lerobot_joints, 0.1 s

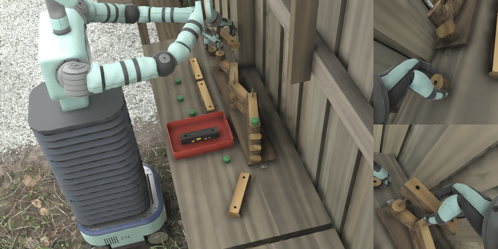R joints 85 13 -48 53 71 -85 58, 644 44 222, 0 1 -100, 95 30 0, 38, tips 13 13 104, 20 64 105, 6 64 105. L joints 50 38 -36 61 83 -62 -3, 624 233 18, 0 0 -100, -82 58 0, 32, tips 13 -12 105, 20 -57 105, 5 -57 105. Torso joints 299. Base. Camera 285 -1520 1372, 6 70 -72, 97 -20 -11
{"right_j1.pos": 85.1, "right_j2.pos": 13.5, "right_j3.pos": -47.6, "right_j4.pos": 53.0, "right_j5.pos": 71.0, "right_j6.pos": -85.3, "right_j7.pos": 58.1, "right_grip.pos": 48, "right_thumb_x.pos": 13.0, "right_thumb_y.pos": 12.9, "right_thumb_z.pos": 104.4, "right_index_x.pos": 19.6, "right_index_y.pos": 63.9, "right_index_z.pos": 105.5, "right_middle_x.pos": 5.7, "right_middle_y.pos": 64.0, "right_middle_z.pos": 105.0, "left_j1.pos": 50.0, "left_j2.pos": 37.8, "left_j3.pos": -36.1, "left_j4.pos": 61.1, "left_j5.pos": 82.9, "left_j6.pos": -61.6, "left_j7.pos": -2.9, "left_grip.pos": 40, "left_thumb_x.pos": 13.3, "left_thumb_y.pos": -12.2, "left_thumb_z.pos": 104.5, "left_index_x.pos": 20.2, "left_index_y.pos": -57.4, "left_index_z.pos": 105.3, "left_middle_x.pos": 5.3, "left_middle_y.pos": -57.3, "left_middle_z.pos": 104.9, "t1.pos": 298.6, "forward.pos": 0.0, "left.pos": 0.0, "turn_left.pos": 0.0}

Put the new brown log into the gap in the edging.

{"right_j1.pos": 83.4, "right_j2.pos": 13.3, "right_j3.pos": -48.2, "right_j4.pos": 53.5, "right_j5.pos": 69.4, "right_j6.pos": -83.3, "right_j7.pos": 58.0, "right_grip.pos": 29, "right_thumb_x.pos": 13.9, "right_thumb_y.pos": 29.2, "right_thumb_z.pos": 101.5, "right_index_x.pos": 18.8, "right_index_y.pos": 55.3, "right_index_z.pos": 104.2, "right_middle_x.pos": 5.4, "right_middle_y.pos": 56.2, "right_middle_z.pos": 103.1, "left_j1.pos": 50.0, "left_j2.pos": 37.8, "left_j3.pos": -36.1, "left_j4.pos": 61.1, "left_j5.pos": 82.9, "left_j6.pos": -61.6, "left_j7.pos": -2.9, "left_grip.pos": 22, "left_thumb_x.pos": 13.8, "left_thumb_y.pos": -35.3, "left_thumb_z.pos": 99.5, "left_index_x.pos": 18.5, "left_index_y.pos": -47.0, "left_index_z.pos": 102.5, "left_middle_x.pos": 4.8, "left_middle_y.pos": -46.2, "left_middle_z.pos": 100.7, "t1.pos": 298.6, "forward.pos": 0.1, "left.pos": 0.0, "turn_left.pos": 0.0}
